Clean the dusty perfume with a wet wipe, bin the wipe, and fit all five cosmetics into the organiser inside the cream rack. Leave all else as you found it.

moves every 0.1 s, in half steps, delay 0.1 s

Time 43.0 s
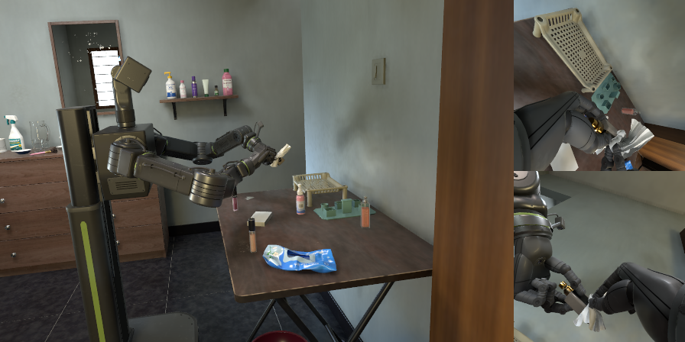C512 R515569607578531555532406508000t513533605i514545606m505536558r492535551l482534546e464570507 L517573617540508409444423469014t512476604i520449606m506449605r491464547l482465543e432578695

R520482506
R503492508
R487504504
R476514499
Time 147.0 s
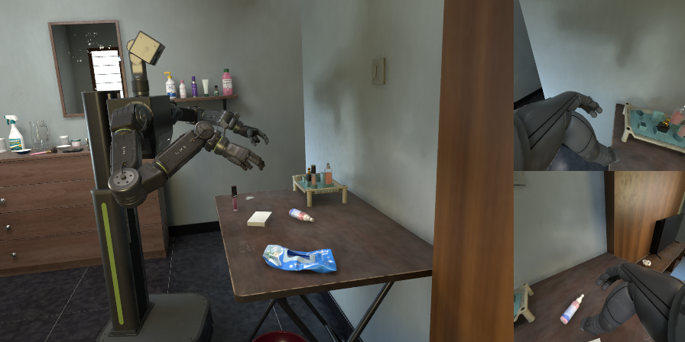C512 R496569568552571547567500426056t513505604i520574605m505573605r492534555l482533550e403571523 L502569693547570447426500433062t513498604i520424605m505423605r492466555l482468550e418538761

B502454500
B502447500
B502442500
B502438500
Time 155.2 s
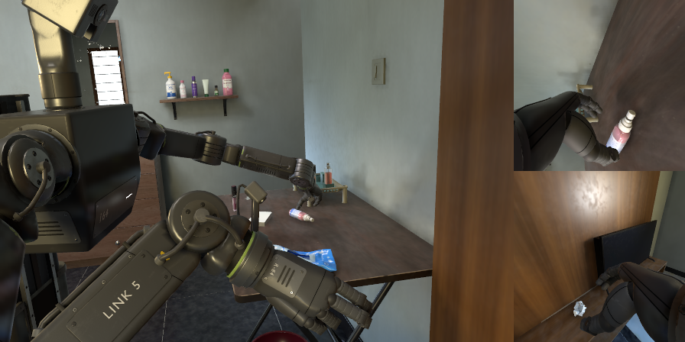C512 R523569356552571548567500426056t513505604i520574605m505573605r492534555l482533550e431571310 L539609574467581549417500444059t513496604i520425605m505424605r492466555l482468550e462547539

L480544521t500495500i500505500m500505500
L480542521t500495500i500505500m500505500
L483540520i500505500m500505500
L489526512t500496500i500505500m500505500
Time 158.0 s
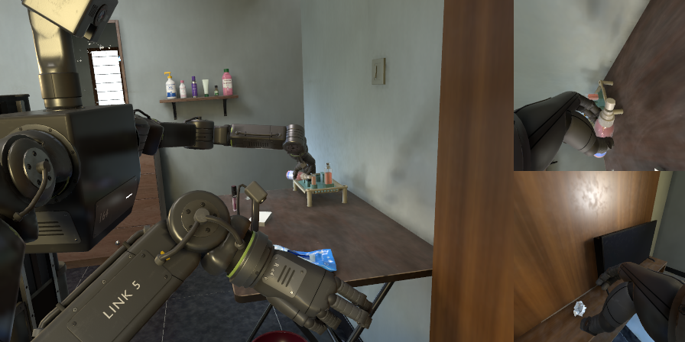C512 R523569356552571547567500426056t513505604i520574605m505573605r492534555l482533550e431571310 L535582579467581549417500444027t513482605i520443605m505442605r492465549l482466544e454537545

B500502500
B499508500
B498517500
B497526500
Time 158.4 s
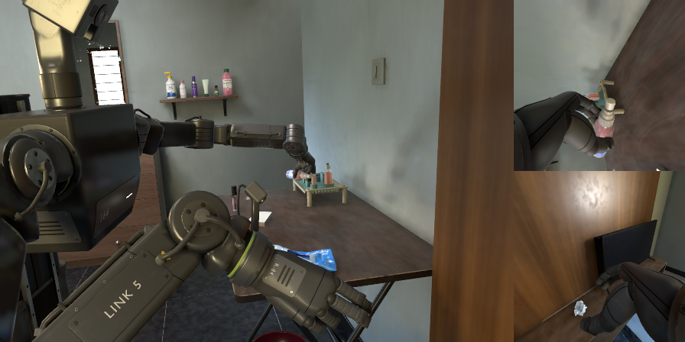C512 R523569358552571548567500426056t513505604i520574605m505573605r492534555l482533550e430571311 L535582581467581549417500444027t513482605i520443605m505442605r492465549l482466544e454537547

B497534500
B496542500
B495549500
B494554500
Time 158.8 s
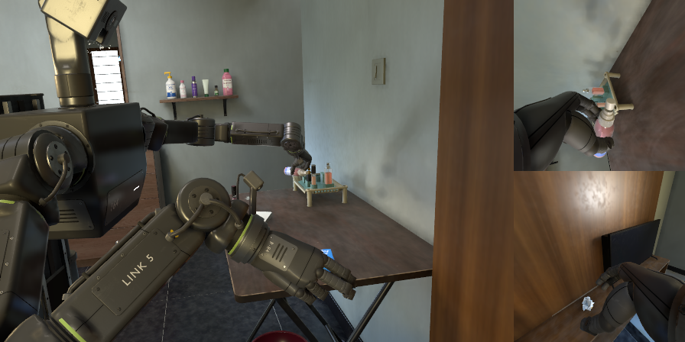C512 R522569374552571548568500426056t513505604i520574605m505573605r492534555l482533550e430571326 L534582597467581549417500444027t513482605i520443605m505442605r492465549l482466544e453537561

B494558501
B494562501
B493565500
B493566500
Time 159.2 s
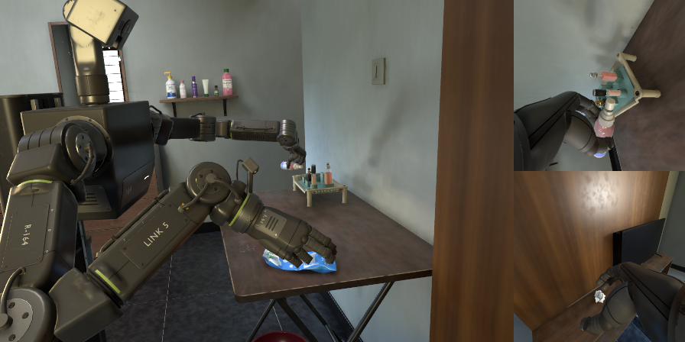C512 R521569400552571548568500426056t513505604i520574605m505573605r492534555l482533550e428571351 L532582624467581549417500444027t513482605i520443605m505442605r492465549l482466544e452537586

B493565500
B494563500
B494560500
B494556501
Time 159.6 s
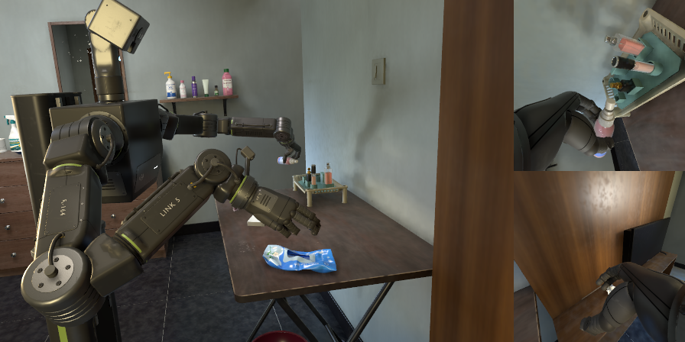C512 R519569429552571547568500426056t513505604i520574605m505573605r492534555l482533550e427571379 L530583652467581548417500444027t513482605i520443605m505442605r492465549l482466544e450537615

B494552500
B495546500
B496538500
B497530500
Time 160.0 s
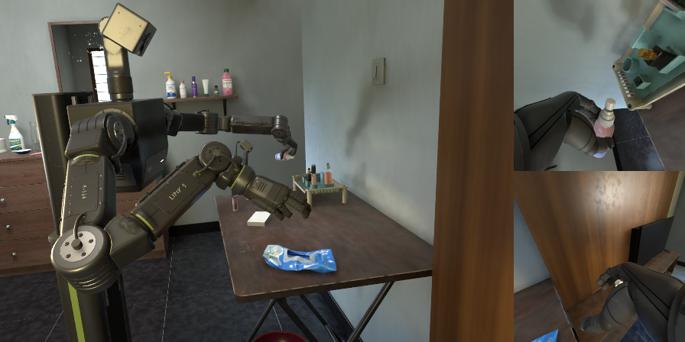C512 R518569451552571547568500426056t513505604i520574605m505573605r492534555l482533550e425571402 L529583674467581548417500444027t513482605i520443605m505442605r492465549l482466544e449537638

B498522500
B499513500
hold
Lt499492498i500503499r499499499
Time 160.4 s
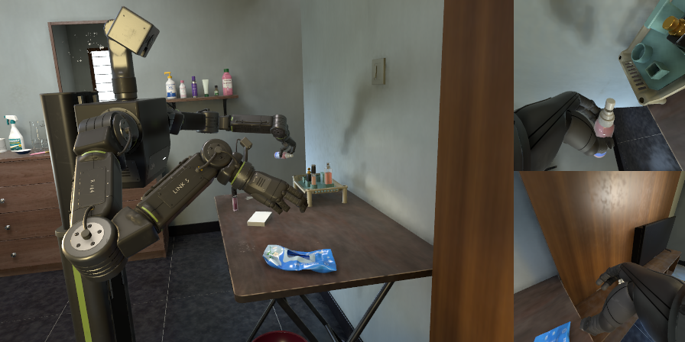C512 R517569459552571547568500426056t513505604i520574605m505573605r492534555l482533550e424571412 L528583682467581548417500444027t513482605i520443605m505442605r492465549l482466544e448537648

hold
hold
hold
L508498497494494490500
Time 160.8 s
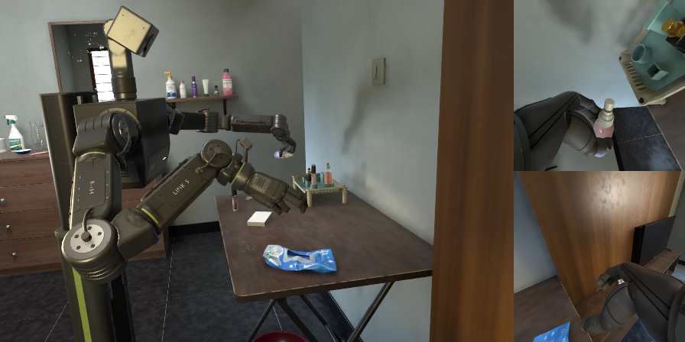C512 R517569458552571548568500426056t513505604i520574605m505573605r492534555l482533550e425571412 L528582682467581549417500444027t512482604i520443605m505442606r491464548l482466544e448537648

L520496492488490480500
L529494488483484471500
L531496487481484468500t501492499m500505498
L532496490482482466500
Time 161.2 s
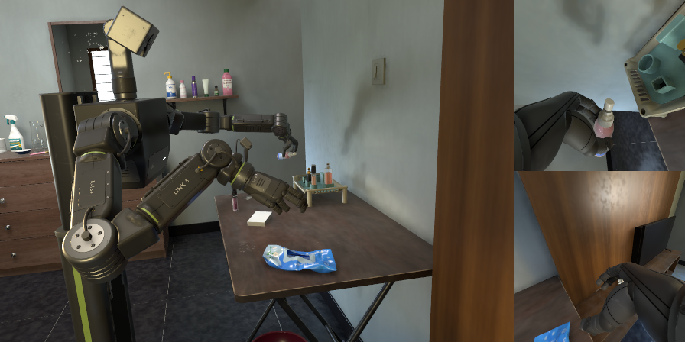C512 R517569459552571548568500426056t513505604i520574605m505573605r492534555l482533550e425571412 L532582680474588540422505438027t512482604i520443605m505442606r491464548l482466544e449537647

L532496490482482466500
L531496489480482465500
L531498487480482465500
L531498489480482465500
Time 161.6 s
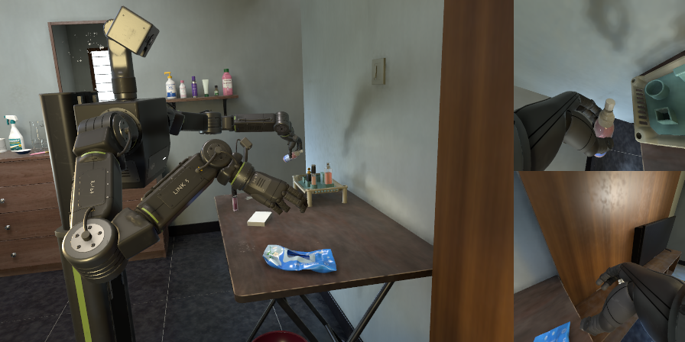C512 R517569459552571548568500426056t513505604i520574605m505573605r492534555l482533550e425571412 L539582678490596526431513428027t513482605i520443605m506442605r491464548l482466544e451538646

L532498490481482468500
L531498489481482468500
L531498489482482466500
L531498487480482465500
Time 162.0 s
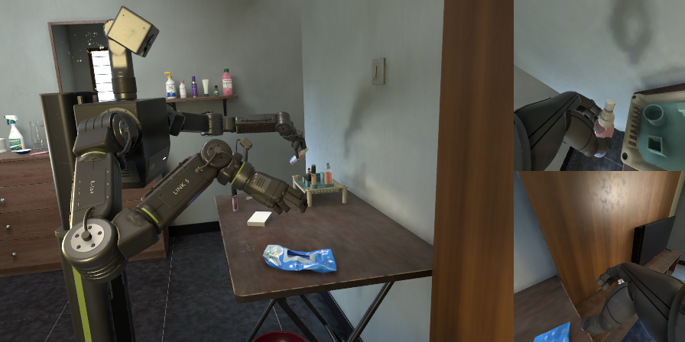C512 R517569459552571548568500426056t513505604i520574605m505573605r492534555l482533550e425571412 L546583676508599514443516419027t513482605i520443605m506442605r491464548l482466544e453540645

L531498489480482465500
L531498489482482466500
L531500489482482466500
L531498487482482466500
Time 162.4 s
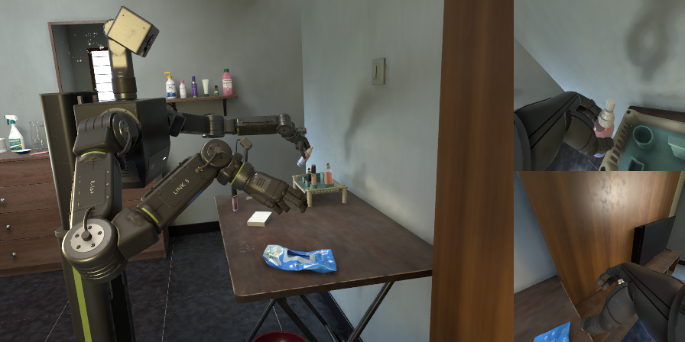C512 R517569459552571548568500426056t513505604i520574605m505573605r492534555l482533550e425571412 L553583674528596504457516411027t513482605i520443605m506442605r491464548l482466544e454542644

L531500487479482467500t502491498i500503500
L531500487479482467500
L531502487480482465500e514510489
L529504488482482466500
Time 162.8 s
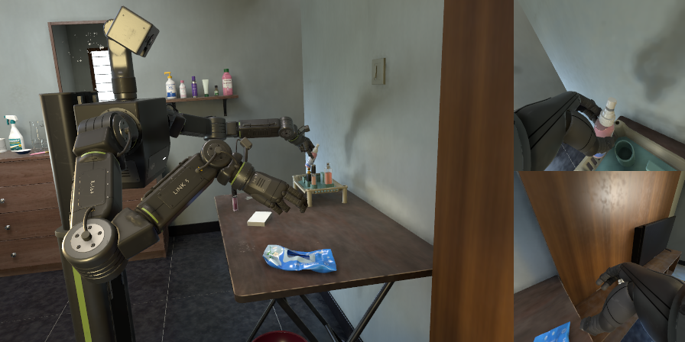C512 R517569459552571548568500426056t513505604i520574605m505573605r492534555l482533550e425571412 L559583671547588496470512405026t514481604i520443606m506442605r491464548l482466544e456544642

L530510486482482466500
L524528488484486474500
L515540492490490481500
L507532495t499492498i499504499
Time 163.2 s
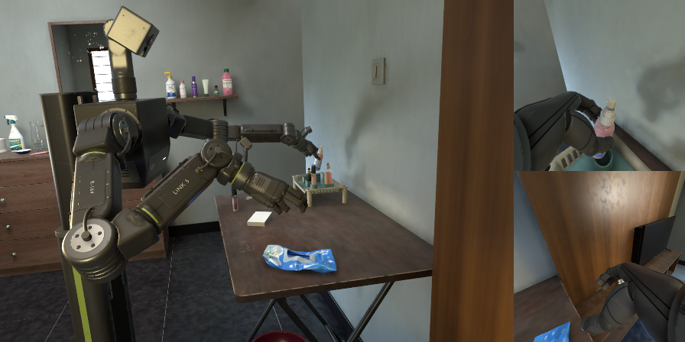C512 R517569459552571548568500426056t513505604i520574605m505573605r492534555l482533550e425571412 L565586669563577493481506402026t514481604i520442606m506442605r491464548l482466544e458547640

hold
hold
hold
L494498499502500492500
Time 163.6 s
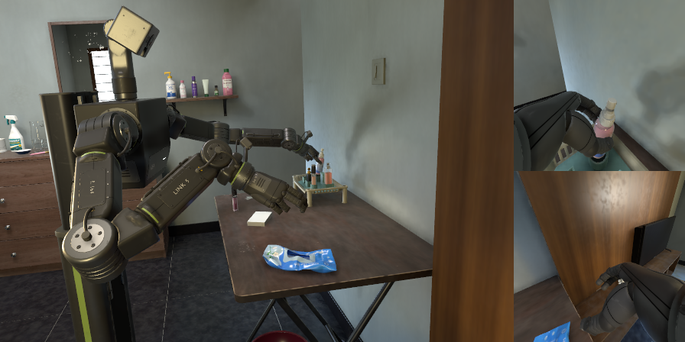C512 R517569459552571548568500426056t513505604i520574605m505573605r492534555l482533550e425571412 L566589669565575493483505402027t513482604i520443605m506442605r491464548l482466544e459550638

L492498498504500488500
L492500498504500488500
hold
L496502500
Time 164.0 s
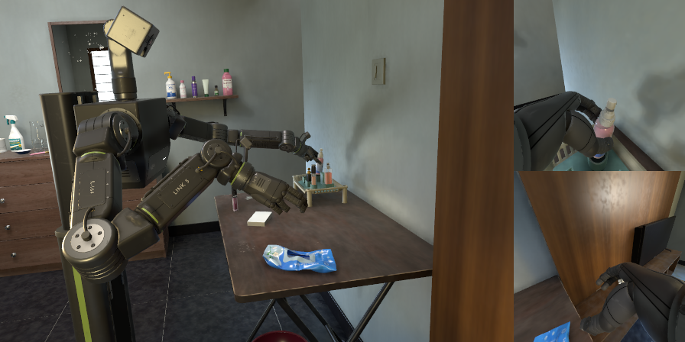C512 R517569459552571548568500426056t513505604i520574605m505573605r492534555l482533550e425571412 L565590669569572494484508402027t513482604i520443605m506442605r491464548l482466544e456551639

L496504498
L496506498
L498508499
L499506497
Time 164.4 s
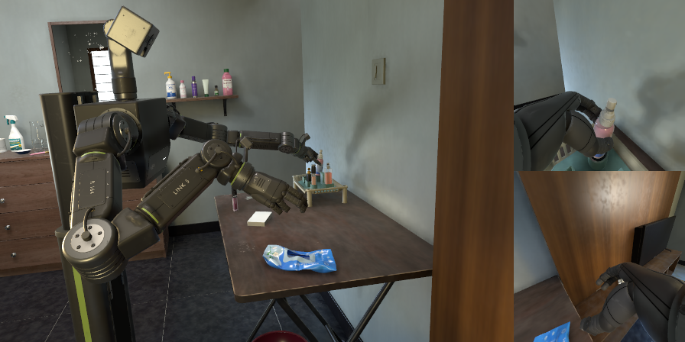C512 R517569459552571548568500426056t513505604i520574605m505573605r492534555l482533550e425571412 L565591669570571494484508402027t513482604i520443605m506442605r491464548l482466544e456551639

L502502496
L502500496
L502500496
L499502497497500496500t501492499m499505498
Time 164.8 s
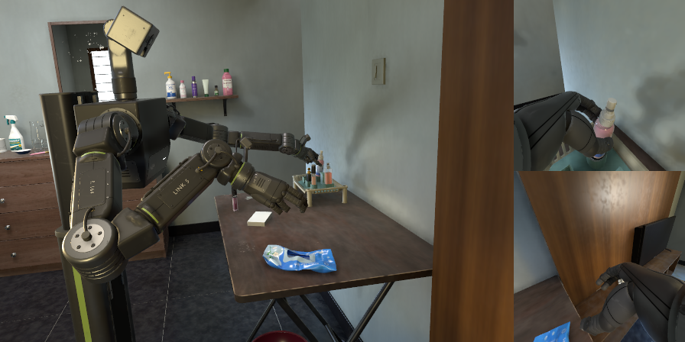C512 R517569459552571548568500426056t513505604i520574605m505573605r492534555l482533550e425571412 L566592669570572494484508402027t513482604i520443605m506442605r491464548l482466544e457552639

L494502499493502492500
L489506503490502488500
L487510507489500486500
L487516507489500486500
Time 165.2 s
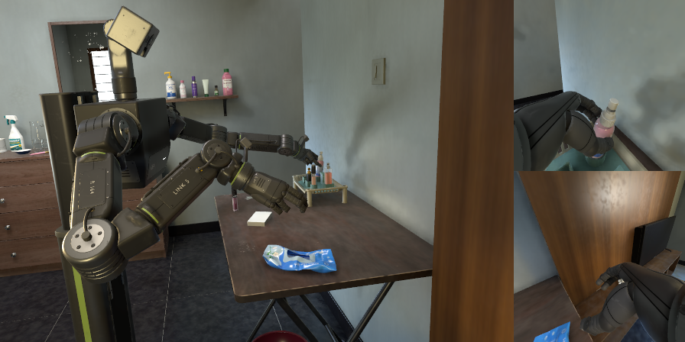C512 R517569459552571548568500426056t513505604i520574605m505573605r492534555l482533550e425571412 L565593669573568491483505402027t513482604i520443605m505442605r491464548l482466544e456552639

L487518507490500488500
L491518504495500493500
L495516502
L496512498
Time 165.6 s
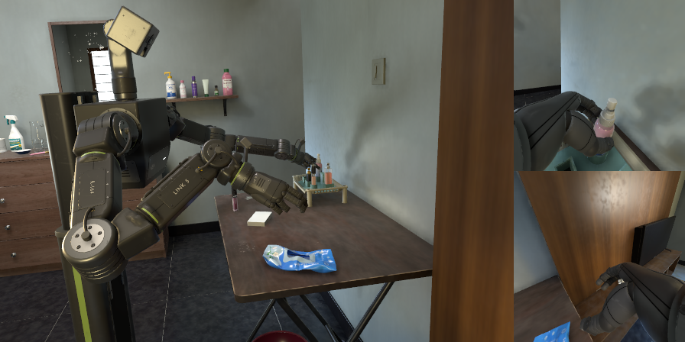C512 R517569459552571548568500426056t513505604i520574605m505573605r492534555l482533550e425571412 L564596670577562488484501401027t513482604i520443605m505443605r491464548l482466544e453554640

L496508498
hold
L498500499
hold
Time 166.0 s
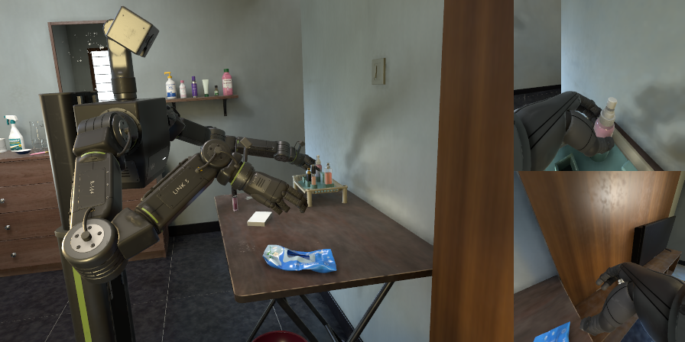C512 R517569459552571548568500426056t513505604i520574605m505573605r492534555l482533550e425571412 L564598670577562488484501401026t514482604i520443605m505443605r491464548l482466544e453555639

hold
hold
hold
Le501520489
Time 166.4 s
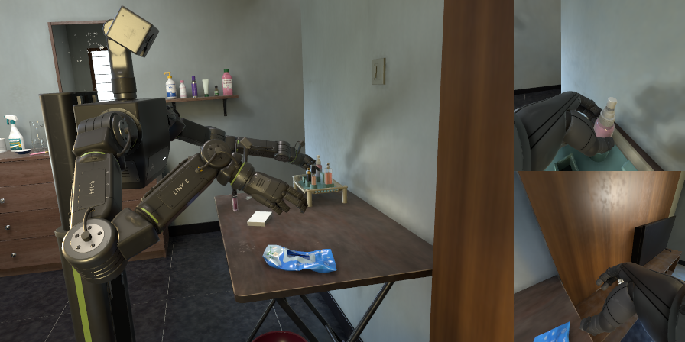C512 R517569459552571548568500426056t513505604i520574605m505573605r492534555l482533550e425571412 L564598670577562488484501401026t514482604i520443605m505443605r491464548l482466544e453555639

Le498536481
L498500499e499546477
L498500499e500546473
Lt499491498m500504499e503546468
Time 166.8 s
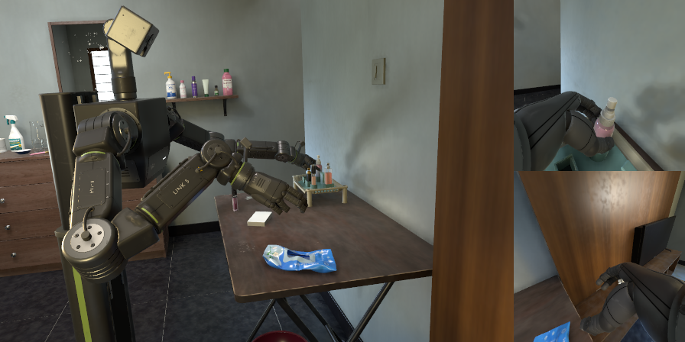C512 R517569459552571548568500426056t513505604i520574605m505573605r492534555l482533550e425571412 L564597670577562488483501401026t514482604i520443605m505443605r491464548l482466544e453560637

Le506546463
Le508546459
Le512544455
Le512536459
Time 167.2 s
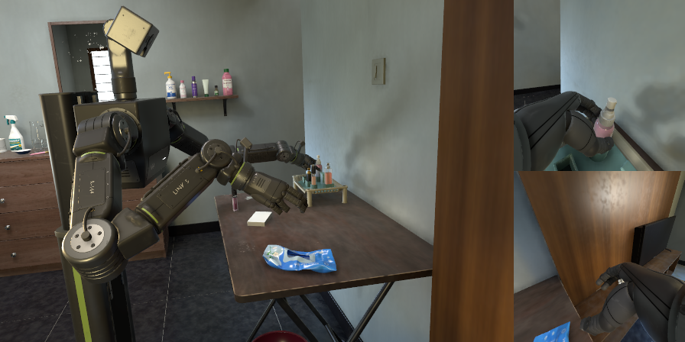C512 R517569459552571548568500426056t513505604i520574605m505573605r492534555l482533550e425571412 L564597670577562487483501401026t513481604i520443605m505442605r491464548l482466544e453568632

hold
L497500501
hold
hold
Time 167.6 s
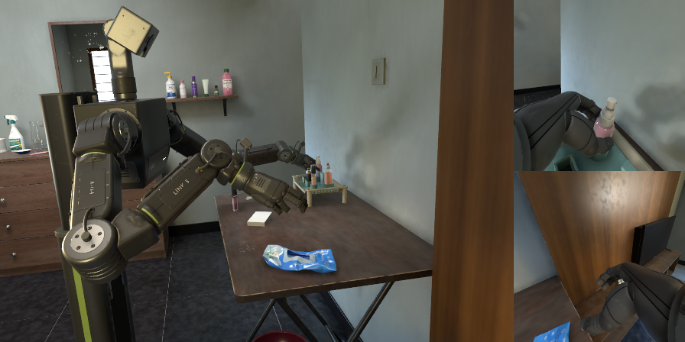C512 R517569458552571548568500426056t513505604i520574605m505573605r492534555l482533550e425571412 L564598670577562488483501401026t513481604i520443605m505442605r491464548l482466544e455572627

hold
L498498499t499495499i500502499m500503499
L498496499t500499500i500501500m500501500
Lt500501500i500499500m500499500
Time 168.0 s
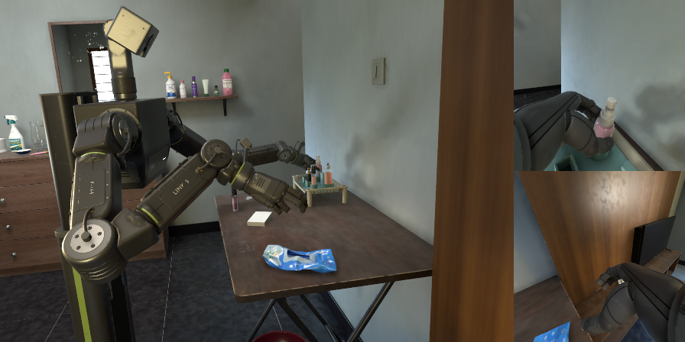C512 R517569458552571548568500426056t513505604i520574605m505573605r492534555l482533550e425571412 L564597670577562488484501401027t513482604i520443605m505442605r491464548l482466544e455572627

Lt500501500i500498500m500498500
Lt500502500i500498500m500498500
L496494500t500502500i500497500m500497500
L480482503t500506500i500492500m500493500r500500501l500500501
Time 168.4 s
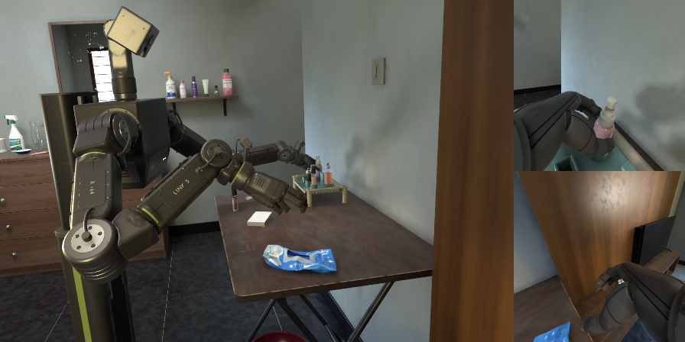C512 R517569459552571548568500426056t513505604i520574605m505573605r492534555l482533550e425571412 L564597670577562488484501401031t513484604i520441605m505440605r491464548l482466544e455572627

L461468505t500506500i500491500m500492500r500501504l500500502
L446458508500502500500r500500503l500501503
L442450508500508500500t499502500r500502505
L440436507500518500500l501502503
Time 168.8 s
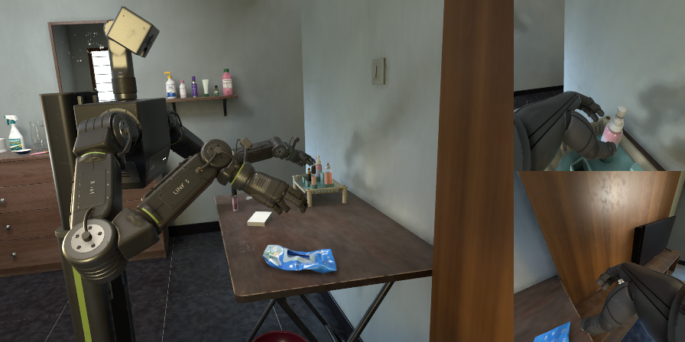C512 R517569459552571548568500426056t513505604i520574605m505573605r492534555l482533550e425571412 L557592671577562488483501401045t513489604i520432605m505432605r491465551l482466546e449573630

L438424506501530503500l501501503
L436414505503540504500r500500502
L433410504503546504500
L423414496502548505500
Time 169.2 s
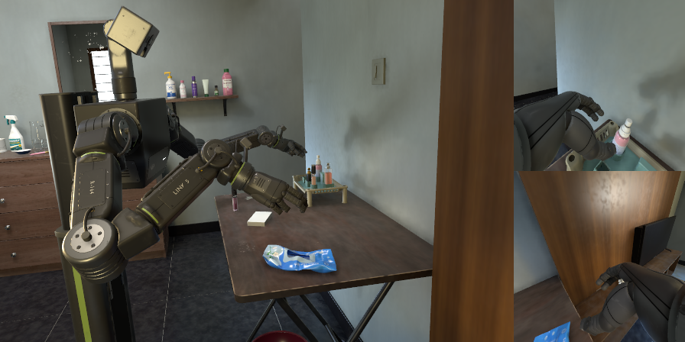C512 R517569459552571548568500426056t513505604i520574605m505573605r492534555l482533550e425571412 L546579672573564475466502406046t512490604i520431605m505432605r491466555l482468549e435567641

L415426486502548505500
L404454468502546505500
L393482454501540503500
L387512448501534503500
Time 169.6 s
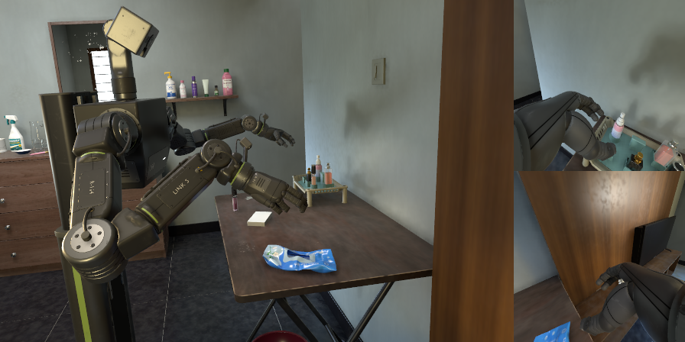C512 R517569459552571548568500426056t513505604i520574605m505573605r492534555l482533550e425571412 L530568669562566457442502419046t512490604i520431605m505432605r491466555l482468550e420557649

L386532446501528503500
L388544442501524503500
L389548440501522503500
L390550439501522503500
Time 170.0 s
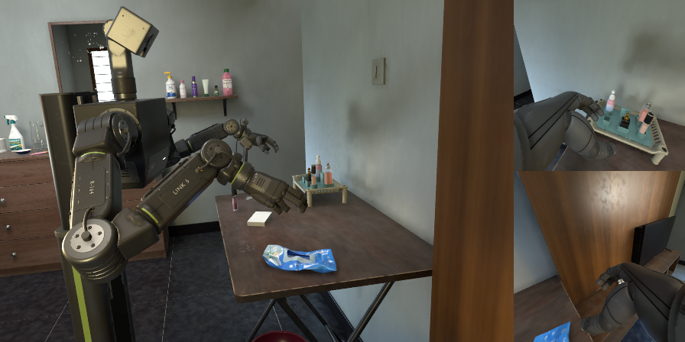C512 R517569459552571548568500426056t513505604i520574605m505573605r492534555l482533550e425571412 L510574659553567448429502429046t512490604i520431605m505432605r491466555l482468550e404567643

L389550440501524503500
L390550439499524502500
L391550441499522502500
L392550440501522503500
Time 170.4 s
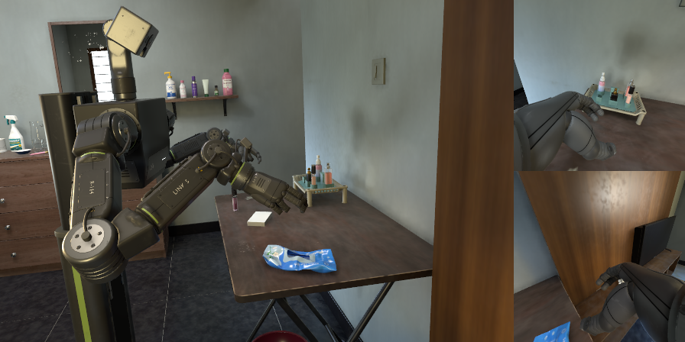C512 R517569459552571548568500426056t513505604i520574605m505573605r492534555l482533550e425571412 L491583648545568443421501439046t512490604i520431605m505432605r491466555l482468550e388575632

L392550440501522503500
L402556433499522502500
L415562429499520502500
L449562433499514502500
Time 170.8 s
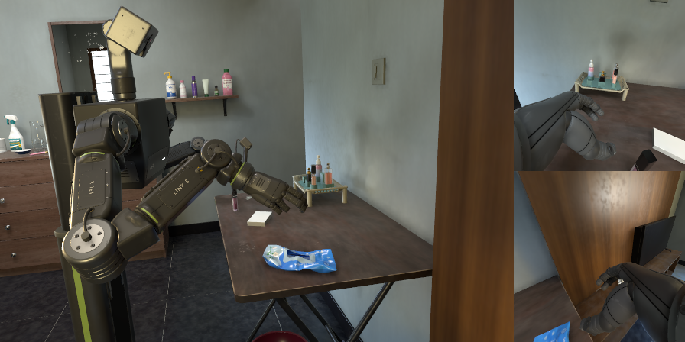C512 R517569459552571548568500426056t513505604i520574605m505573605r492534555l482533550e425571412 L472593636537569438414501449046t512490604i520431605m505432605r491466555l482468550e373577618

L480558443499508502500
L499538463
L502518483
hold
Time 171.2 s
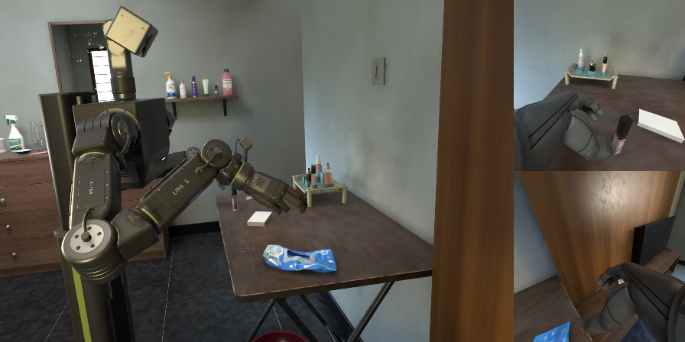C512 R517569458552571548568500426056t513505604i520574605m505573605r492534555l482533550e425571412 L468601627534569436411500453046t512490604i520431605m505432605r491466555l482468550e368579609

hold
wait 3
L499502502
hold
hold
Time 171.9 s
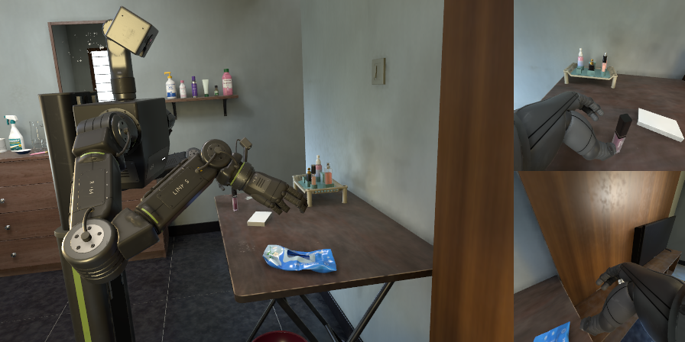C512 R517569458552571548568500426056t513505604i520574605m505573605r492534555l482533550e425571412 L468602627533569436411500454046t512490604i520431605m505432605r491466555l482468550e368580609

hold
L506512489500502500500t500497500i500503500m500503500
L509526478t500495500i500505500m500505500
L513536471t500495500i500505500
L514538469t500495500i500505500m500505500
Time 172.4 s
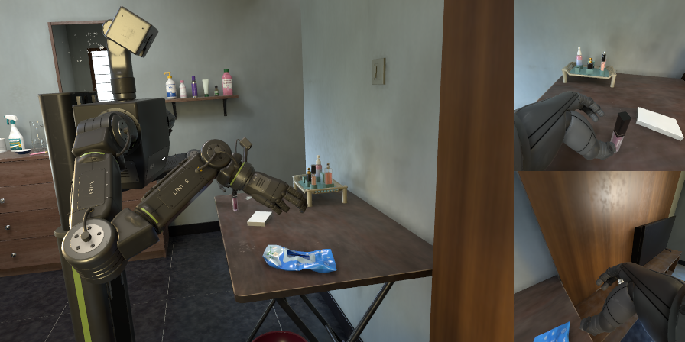C512 R517569459552571548568500426056t513505604i520574605m505573605r492534555l482533550e425571412 L469604625533569436411500454041t512488604i520434605m505434605r491466555l482468550e369580608

L514538469t500496500i500505500m500505500
L512534472t500496500i500505500m500505500
L509524482t500496500i500505500m500505500
Lt500496500i500505500m500505500
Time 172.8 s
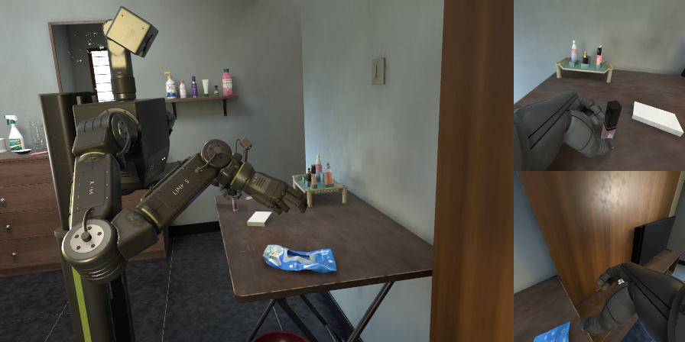C512 R517569458552571548568500426056t513505604i520574605m505573605r492534555l482533550e425571412 L472611620533569436411500454030t513483604i520440605m505440605r491466555l482468550e370583604

Lt500496500i500505500m500505500
Lt500496500i500505500m500505500
Lt500496500i500505500m500505500
Lt500496500i500505500m500505500
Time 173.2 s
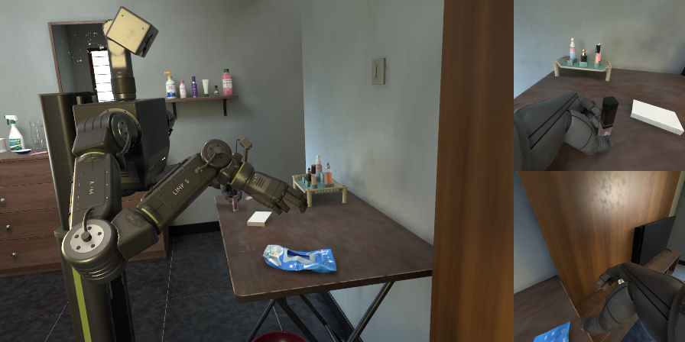C512 R517569458552571548568500426056t513505604i520574605m505573605r492534555l482533550e425571412 L472612619533569436411500454020t513478605i520446605m505446605r491466555l482468550e371584604

Lt500495500i500505500m500505500
Lt500499500i500506500m500505500
Lt500497499i499502499m500502499
L500494500t501491498i499503499m500503498r500500499l500499499
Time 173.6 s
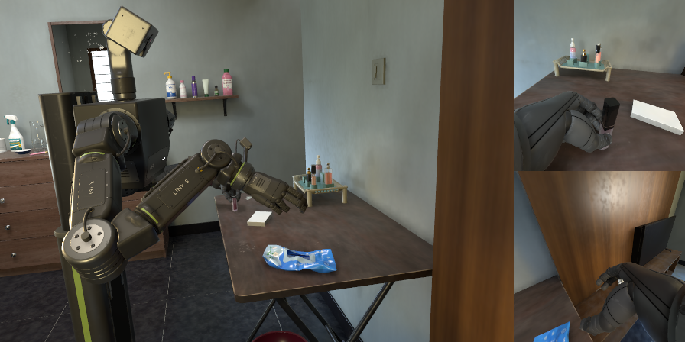C512 R517569458552571548568500426056t513505604i520574605m505573605r492534555l482533550e425571412 L472612619533569436411500454014t513476605i521450606m505450606r491466555l482468550e371584604

L502472501t501485496i499503498m500504497r500500497l500500498
L508448506498496499500i499505498l501500498
L529438522496484498500t501486496i499507498m500507498l501500498
L553442541492472498500t501487496m500507497r500500498l501499498
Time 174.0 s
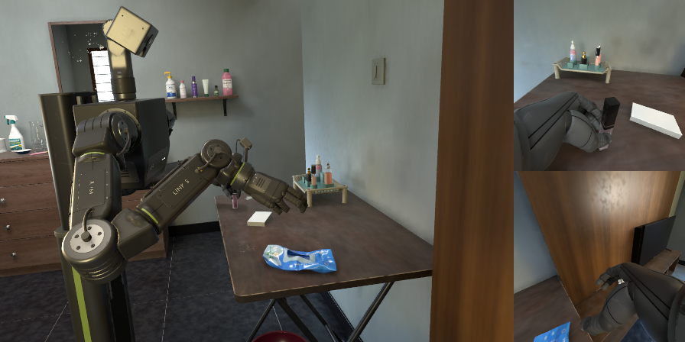C512 R517569458552571548568500426056t513505604i520574605m505573605r492534555l482533550e425571412 L473608619533569436411500454012t513475605i520450606m505450605r491466553l482467548e371583605

L574456554490462497500r500500498
L582470560490458497500r500500498l500500498
L584478559491456495500
L584480559491456495500r500500498l500500498
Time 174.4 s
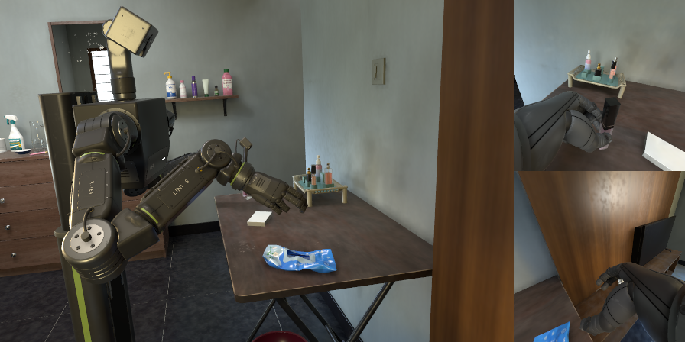C512 R517569458552571548568500426056t513505604i520574605m505573605r492534555l482533550e425571412 L485600628546566440422498437012t513475605i520450606m506450605r491466551l482466546e379587610

L584480559489456494500
L584480559491456495500
L584480559490456497500r500499498l500499499
L584480559490456497500
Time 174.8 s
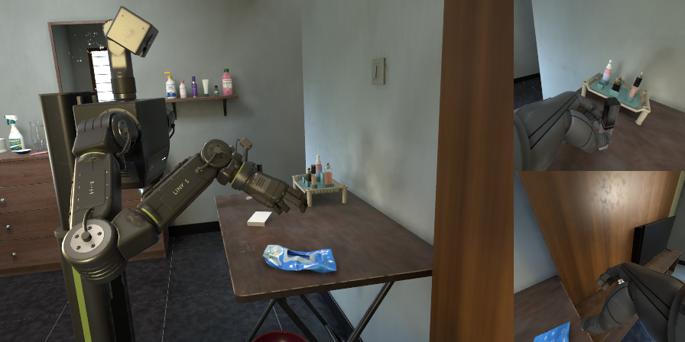C512 R517569458552571548568500426056t513505604i520574605m505573605r492534555l482533550e425571412 L501596639562561450441495419012t513475605i520450606m506450605r492466549l482467544e395593612

L584480559490454497500
L585480557491454495500
L585480557491454495500
L585478557491456495500
